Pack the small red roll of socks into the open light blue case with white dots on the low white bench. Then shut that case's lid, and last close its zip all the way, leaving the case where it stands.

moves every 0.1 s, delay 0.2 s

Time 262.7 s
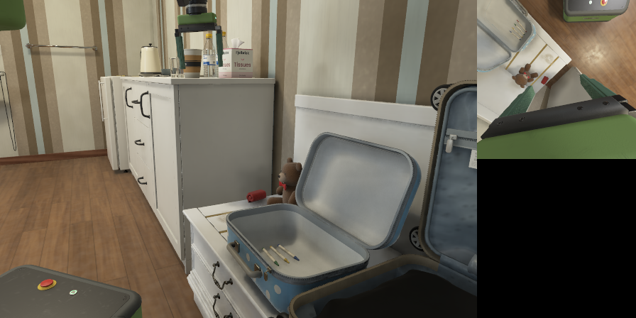C515 R472497518506600506401506513110e449431497

hold
R501500501500498500500
R503500503500496499500
R507499505501491497500
R511499509501486496496
R515499511501482494500
R517498512501479494500
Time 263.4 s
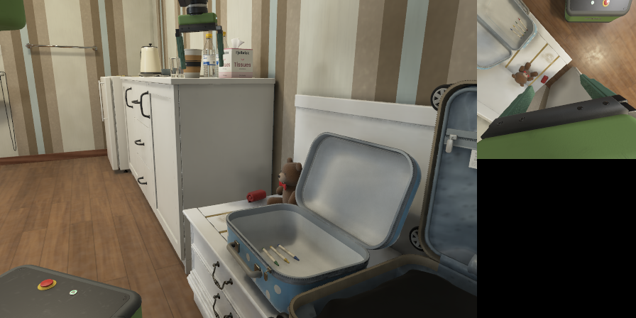C515 R472497519507600506401507509110e449431498

R518498513501478493500
R518497513501478493497
R518497514501478492500
R517497514500478492500
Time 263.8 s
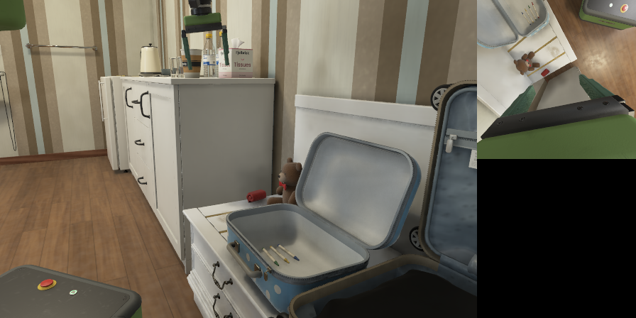C515 R478497523513599510402514483103e452431500

R517496513500478492500
R517496513499478492496
R518496513499478491500
R518496513499478491500
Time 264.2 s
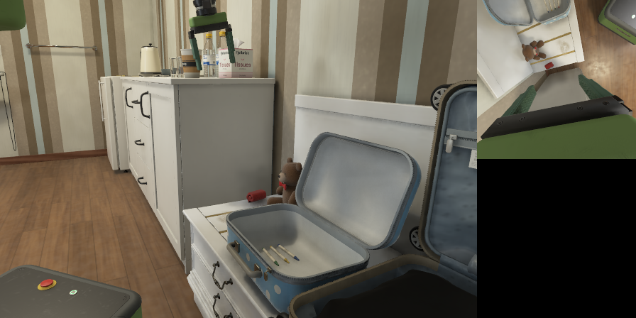C515 R484496527518597514410522462103e453431501

R517496513499478491500
R517496513498478491497
R517496513498479490500
R517495514498479490500
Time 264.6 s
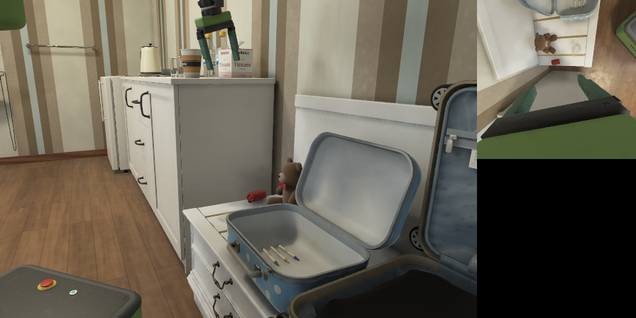C515 R490494532524595518428530438096e456431503

R517495513497479490500
R517494513497479490496
R517494513496479490500
R517494513496479489500
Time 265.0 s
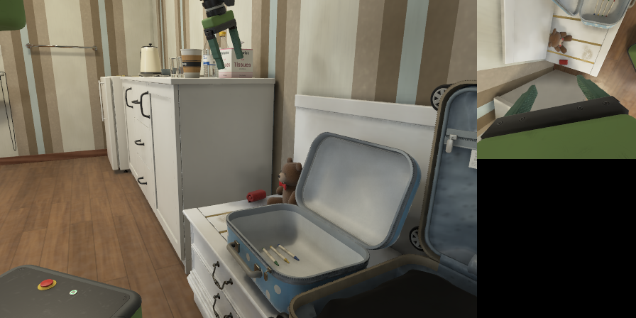C515 R496493536529593522449535421092e458431505

R517494513496479489500
R516494513496479489497
R516493513496480489500
R516493513495480489500
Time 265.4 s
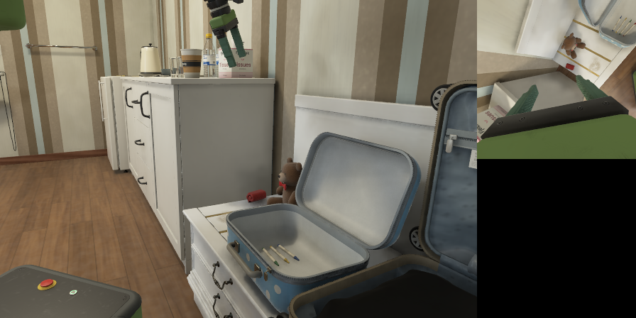C515 R501491540534591525471535411092e459431506

R516493513495480488500
R516493512495480488497
R516493512495481488500
R516493512494481488500
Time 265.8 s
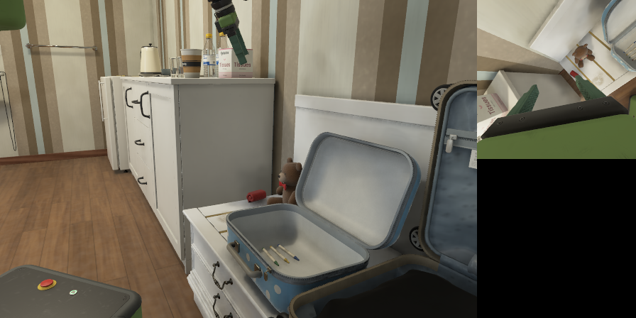C515 R507489545540587529501531405086e462431509

R516492513494481488500
R516491513494481488496
R515491512493481488500
R515491512493481487500
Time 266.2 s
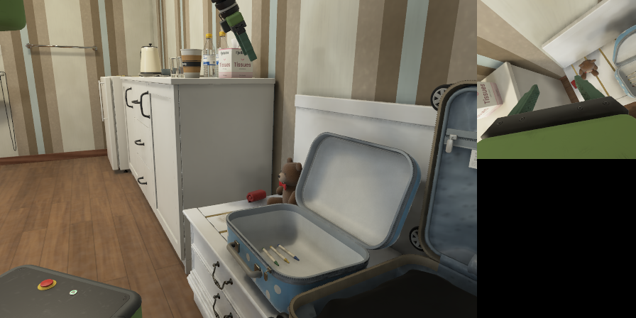C515 R512487549545583533526523406082e464431510

R515492512493482487500
R514492512493483487500
R512493510494486489500
R509494507495489491497
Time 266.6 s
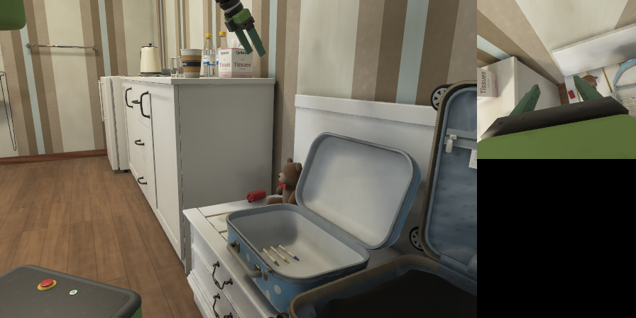C515 R518484553549580536548510413082e466431512

R506496504497493494497
hold
R501499501500499499500
hold
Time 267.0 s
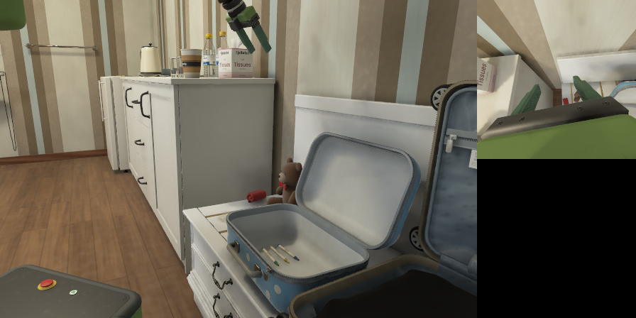C515 R520482555552577538559500419079e467431513

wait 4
R500502500
R500505500e500505500
R500509500e500509500
R500513500e500514500
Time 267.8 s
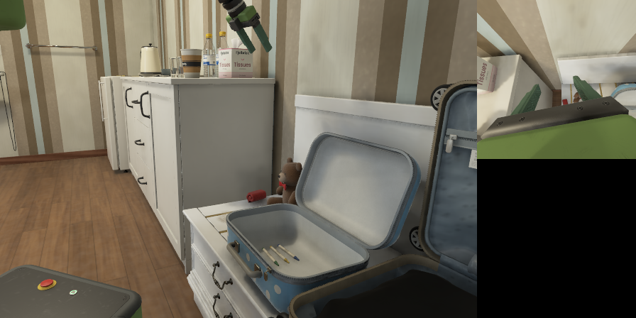C515 R521482555552577538559500419079e467431513

R500518500e500518500
R500522500e501522500
R500526500e501525500
R500530500e502527501
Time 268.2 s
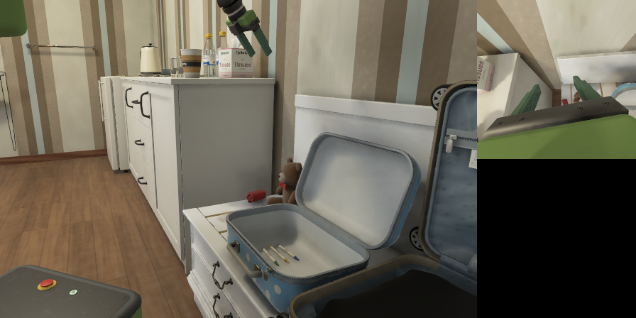C515 R521487555552577538559500419079e467436513

R500533500e503529502
R501535500e504529503
R501534500e503529502
R500533500e502529501
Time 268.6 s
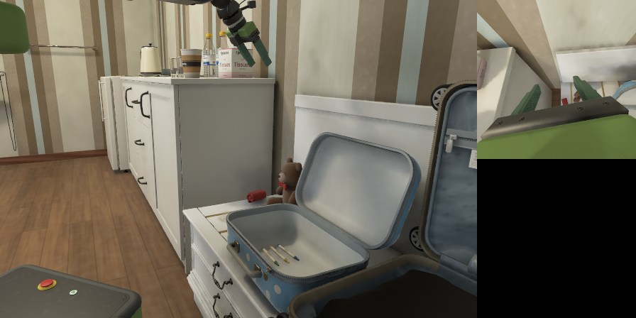C515 R521496555551577538559500419079e468446513

R500533500e501529501
R500532500e501529501
R500534500e501529501
R500533500e501529501
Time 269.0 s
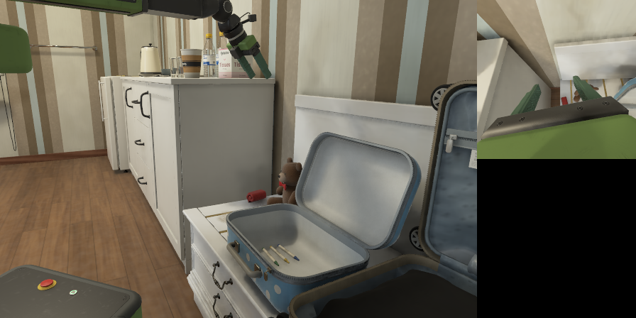C515 R521507555551578537559500419079e468456513

R500533500e501529501
R500533500e501529501
R500533500e501529501
R500532500e500529500
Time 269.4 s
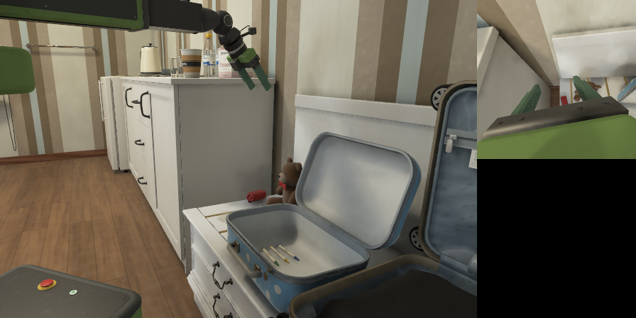C515 R521516555551578537559500419079e468464513

R500532500e500529500
R500532500e500529500
R500533500e501529501
R500533500e501529501
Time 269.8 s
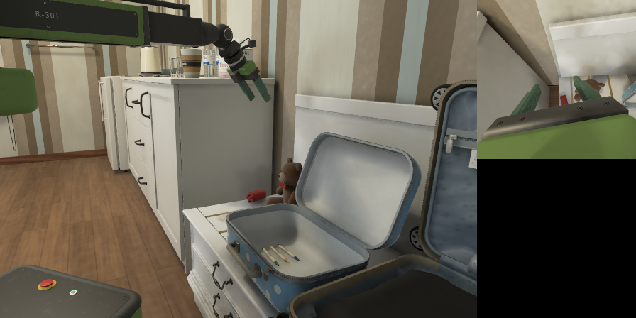C515 R521527555551578537559500419079e468476513

R500532500e500529500
R500532500e500529500
R500532500e500529500
R500532501e501529501
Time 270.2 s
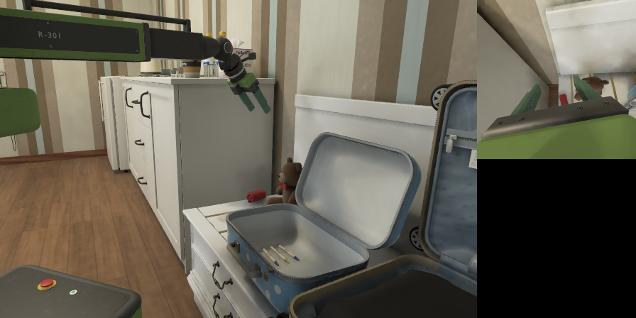C515 R521537555551578537559500419079e468486513

R500532501e501529501
R500532500e500529500
R500533500e501529501
R500532500e501529500
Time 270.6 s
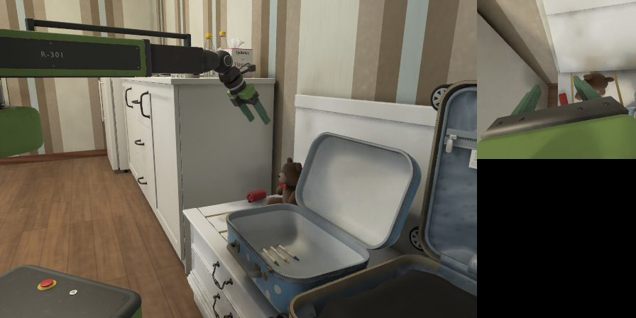C515 R521547555551578537559500419079e468496513

R500533500e501529500
R500533500e501529500
R500532500e501529500
R500533500e501529500
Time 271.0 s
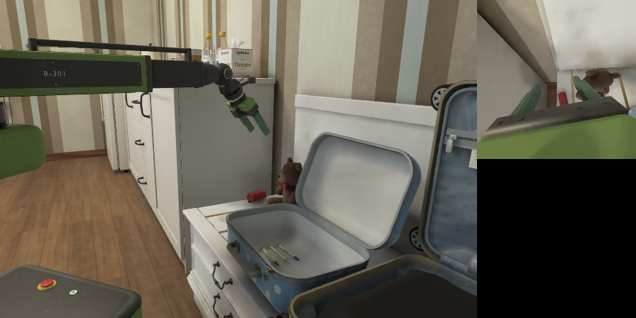C515 R521557555551578537559500419079e468506513

R500532500e500529500
R500532500e501529500
R500532500e500529500
R500531500e500529500
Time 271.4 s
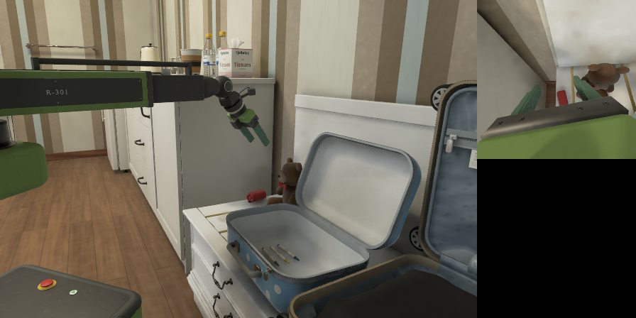C515 R521567555551578537559500419079e468516513

R500529500e499529499
R500525500e497528498
R500521500e498523498
R500515500e499517499
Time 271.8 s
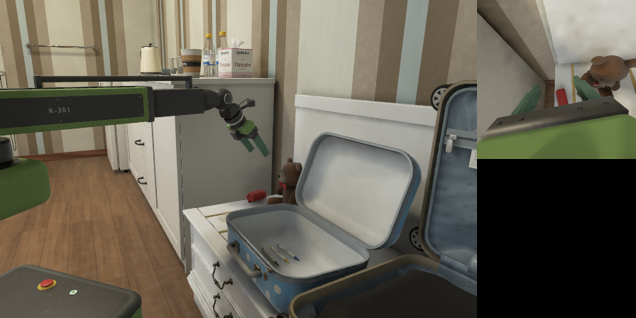C515 R521577555551577537559500419079e468526513

R500510500e500510500
hold
hold
R500501500
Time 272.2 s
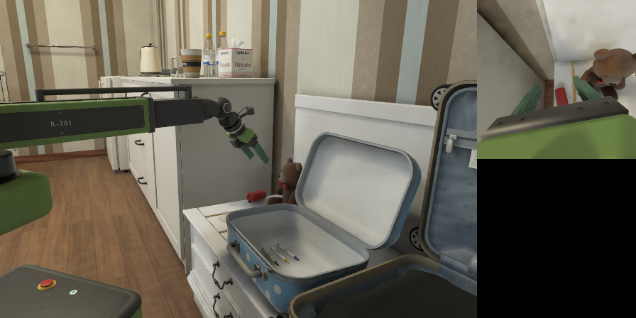C515 R521582555552577538559500419079e467530513

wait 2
R500501500
R500505500e500506500
R500512500e500512500
R500521500e500520500
R500528500e501525501
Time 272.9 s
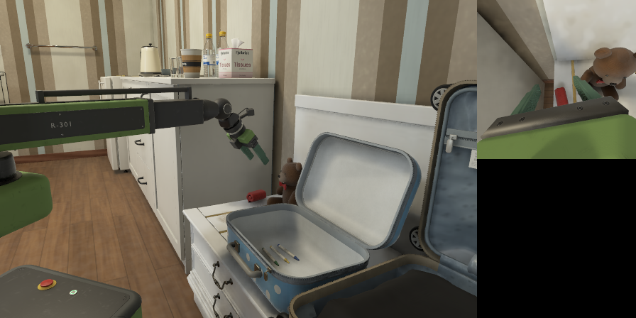C515 R521583555552577538559500419079e467532513

R500534500e503528502
R500535500e503529502
R500534500e503529502
R500534500e502529501
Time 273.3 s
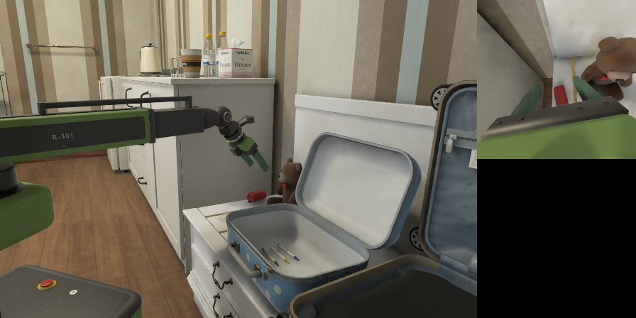C515 R521592555551577537559500419079e468541513

R500532500e501529501
R500532500e501529501
R500532500e500529500
R500533500e501529501
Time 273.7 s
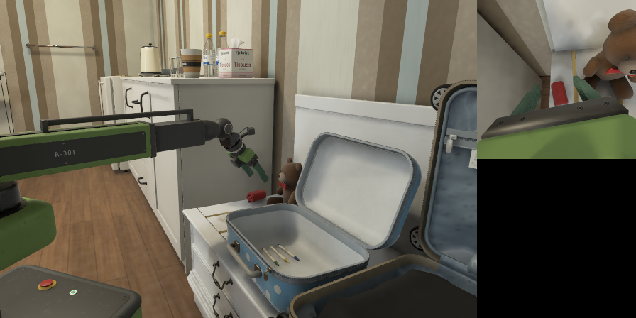C515 R521602555551578537559500419079e468551513

R500533500e501529501
R500532500e500529500
R500528500e498529499
R500522500e497525498
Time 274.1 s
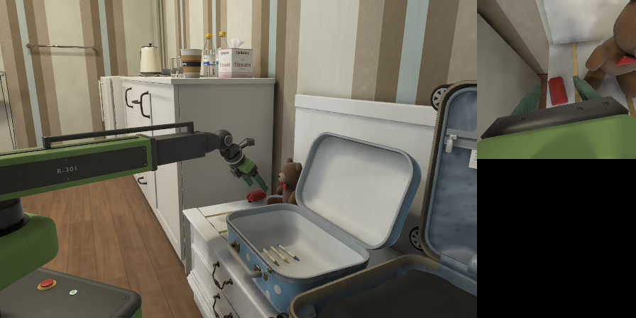C515 R521611555551578537559500419079e468558513

R500514500e498516498
hold
R500501500
hold
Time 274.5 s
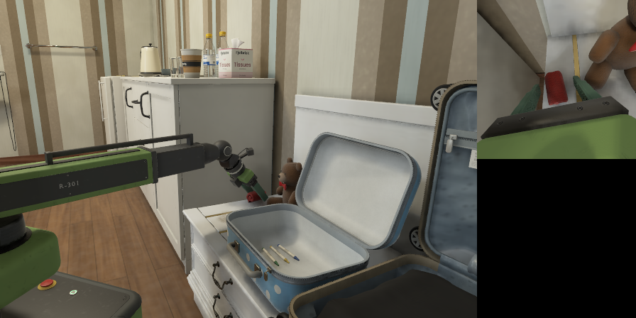C515 R521619555552577538559500419079e467568513

hold
R500500500500500500460
R500500500500500500460
R500500500500500500461
hold
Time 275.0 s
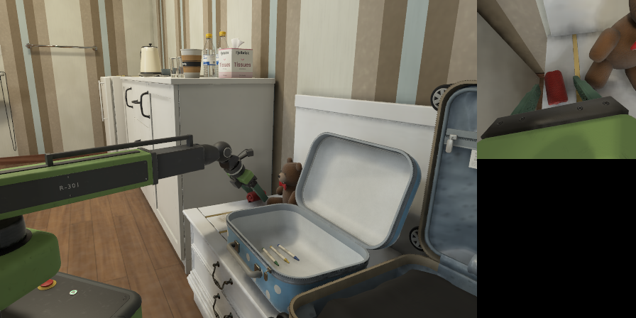C515 R521619555552576538559500419068e467568513

hold
hold
hold
hold
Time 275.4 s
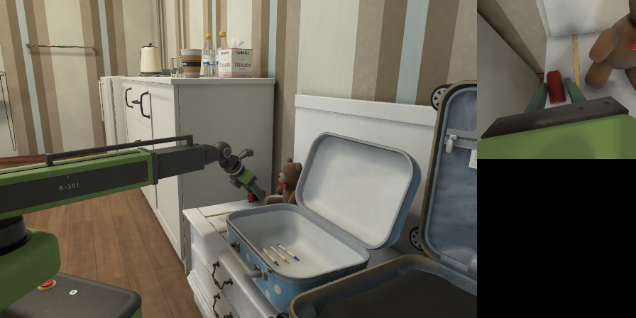C515 R521619555552576538559500419041e467568513

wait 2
R500497500e500497500
R500491500e500491500
R500483500e500483500
R500475500e499477499
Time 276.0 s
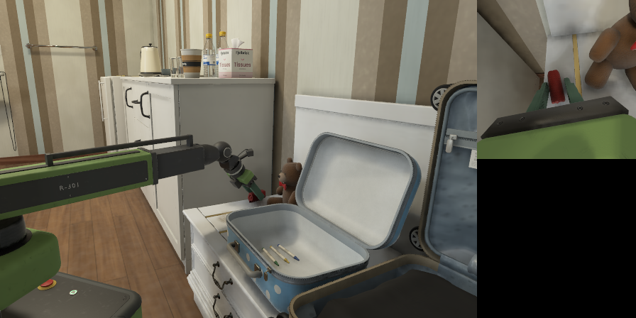C515 R521619555552576538559500419038e467567513

R500467500e497473498
R500464500e497471497
R500466500e498471499
R500467500e499471499
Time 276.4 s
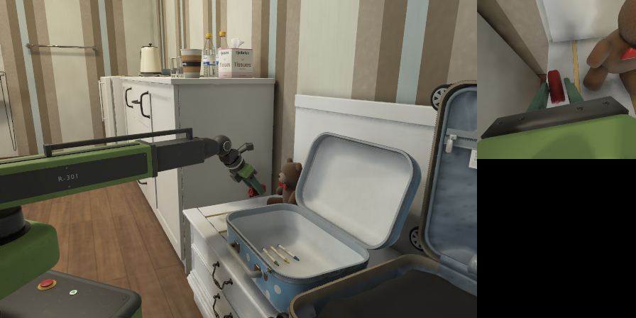C515 R521610555553576538559500419039e467558512

R500468501e500471500
R500468500e500471500
R500468500e500471500
R500468500e499471499
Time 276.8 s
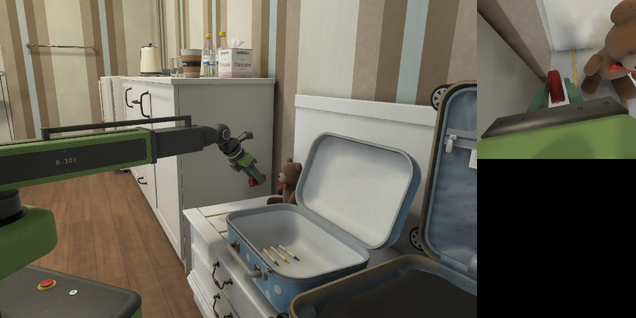C515 R521600555553575539559500419039e467548512

R500469500e500471500
R500473500e502471502
R500480500e503477502
hold
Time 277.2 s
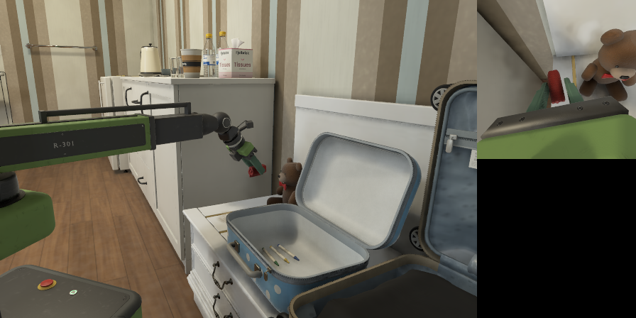C515 R521590555553576539559500419039e467538512

hold
hold
hold
R499500492
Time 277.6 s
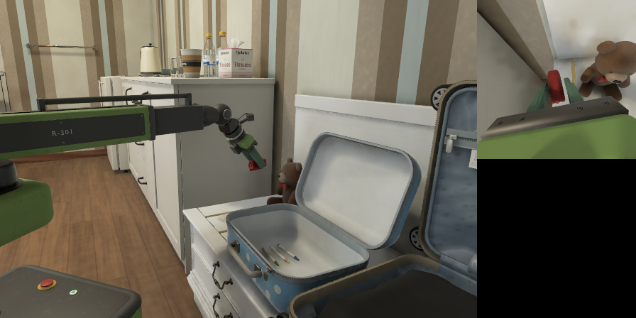C515 R521586555552577538559500419039e467535513

R499500482500501500500
R497500465
R494500451500502501500
R491501439499503501500
R490501434499503501500
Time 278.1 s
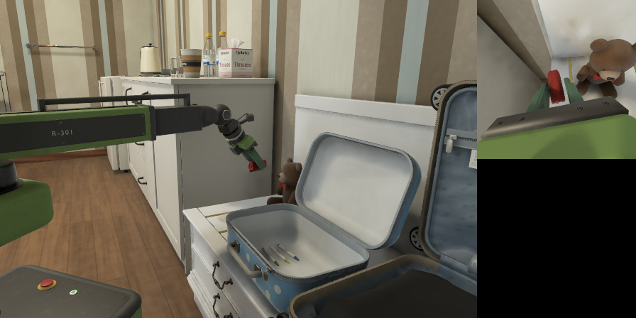C515 R520586550552576538559500419039e466535508

R493501432499503500500
R497501432499503500500
R507501433499504501500
R515501434
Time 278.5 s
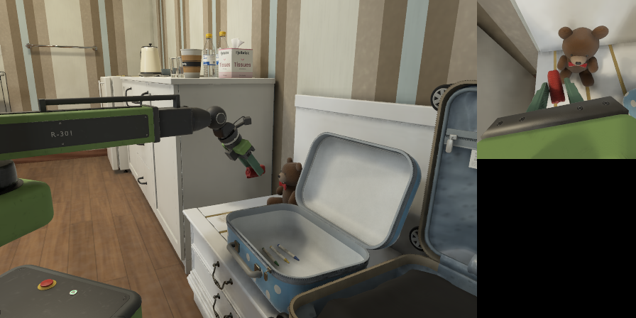C515 R517587526553577536556500417039e461535485

R521500434500504500500
R523500433500504500500
R522499432500504500500
R521499432499504500500
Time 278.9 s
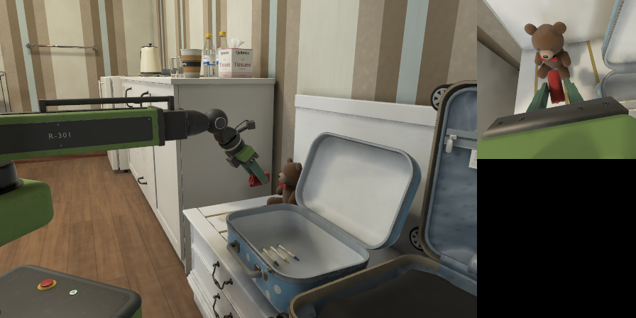C515 R521587504554577534553500415039e464535467

R520500432
R520502432498504501500
R520505432498504502500
R520508432497504503500
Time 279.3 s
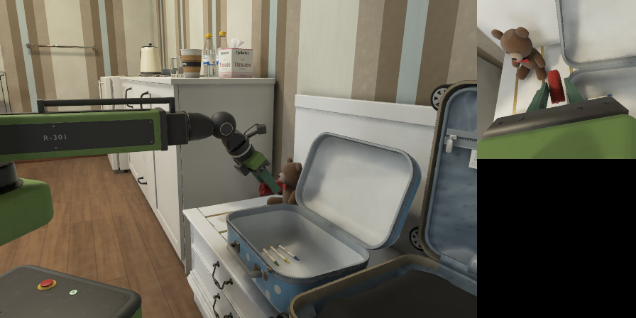C515 R528587481555577532550500413039e468535450

R519509431496504504500
R517509431496504505500
R515509431496504506500
R513509431497504506500
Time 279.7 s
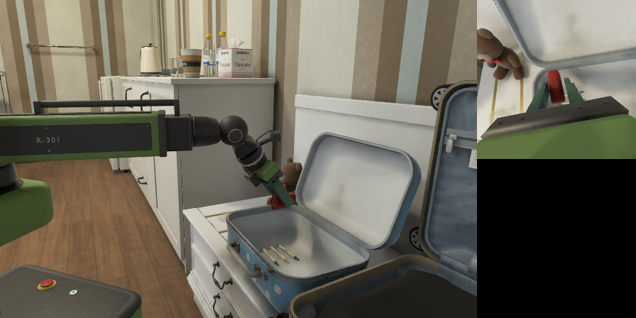C515 R535589458553580527546499411039e475535434

R510508432497503506500
R508507436497503506500
R505506448
R503504462498502503500
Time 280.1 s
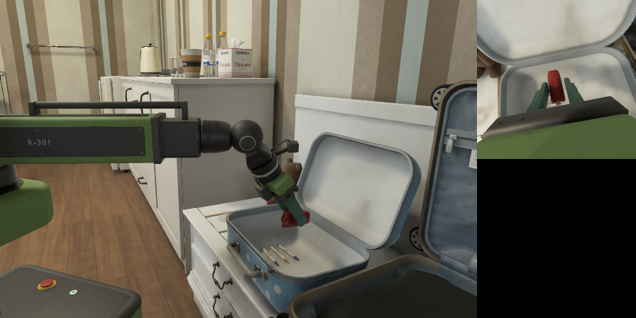C515 R539592435549584523543500410039e482535417

R501503478
hold
hold
hold
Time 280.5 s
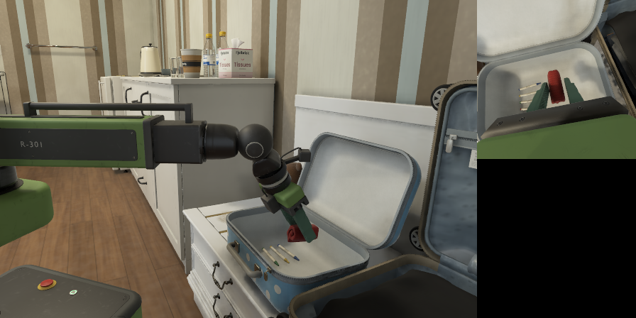C515 R539593423546586521541500409039e484535410

hold
hold
R500504500e501504500
R500511500e501511500
R500521500e502519500
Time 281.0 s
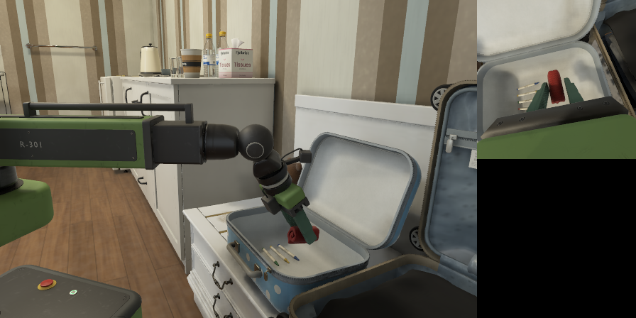C515 R539593422546586520541500409039e484535410

R500530500e504526501
R500535500e505529501
R500535500e505529501
R500535500e504529501
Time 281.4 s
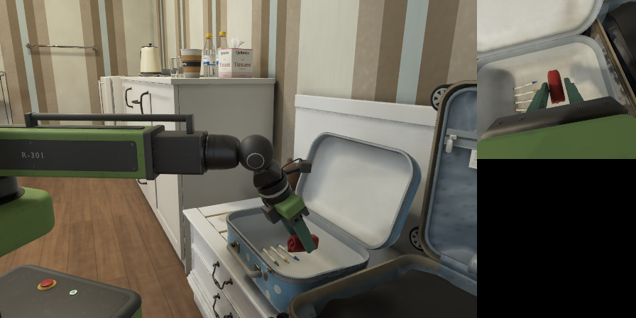C515 R539600422545587520541500409039e484540410

R500533500501500499500e502529500
R500532500e501529500
R500527500e497529498
R500519500e497522499
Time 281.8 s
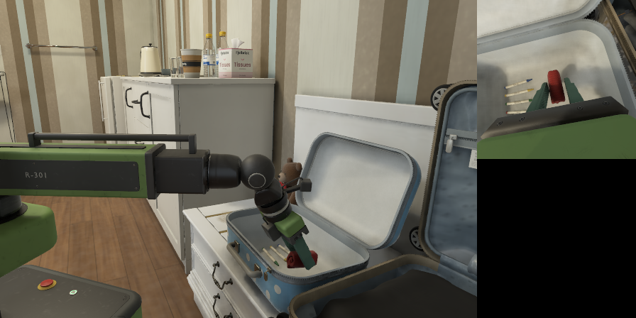C515 R539612422544587520541500409039e485553410

hold
hold
hold
hold
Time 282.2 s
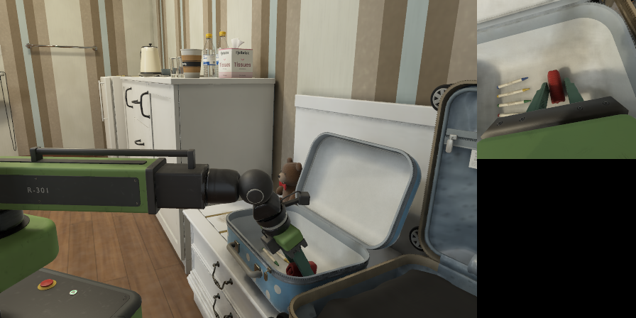C515 R539616422546587520541500409039e484558410

R500500500500500500530
hold
hold
hold
hold
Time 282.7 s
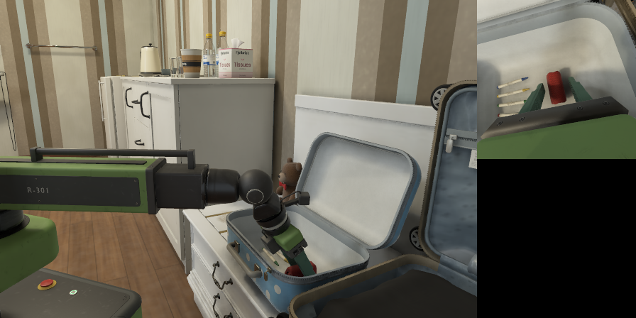C515 R539616422546587520541500409069e484558410

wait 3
R500499500
R500495500e500495500
R500489500e500489500
R500481500e500482500
R500475501e499476500
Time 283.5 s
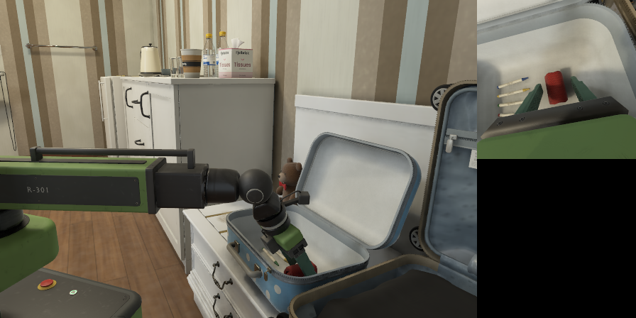C515 R539615422546587520541500409069e484557410

R500469501e498473500
R500464500e495471498
R500464500e495471498
R500466500e497471499
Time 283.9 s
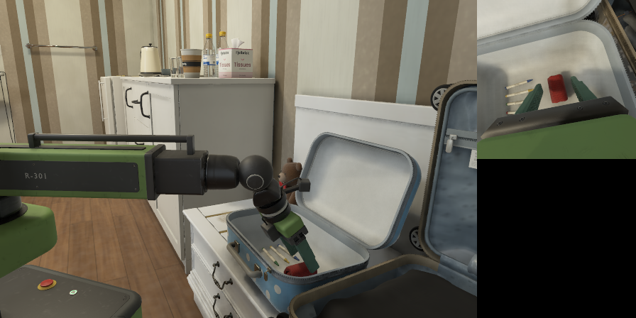C515 R539606422546586521541500409069e483548410

R500466500e498471500
R500466500e499471500
R500467500e499471500
R500466500e499471500
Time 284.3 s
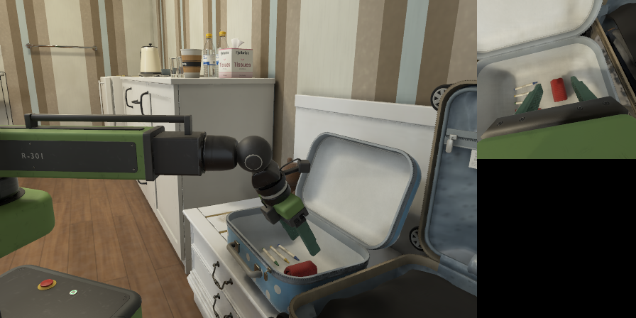C515 R539596422547586521541500409069e483538410

R500467500e500471500
R500466500e499471500
R500468500e500471500
R500467500e499471500
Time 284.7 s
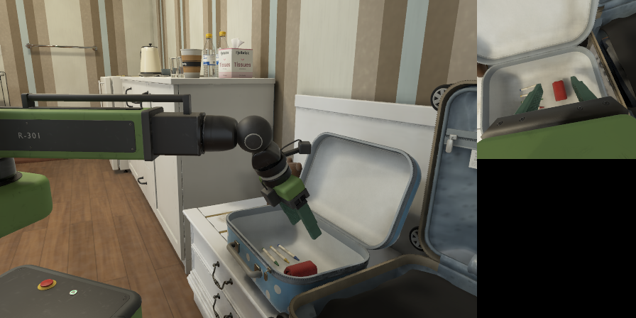C515 R539586422547586521541500409069e483528410

R500467500e499471500
R500466500e499471500
R500467500e500471500
R500471500e502471501
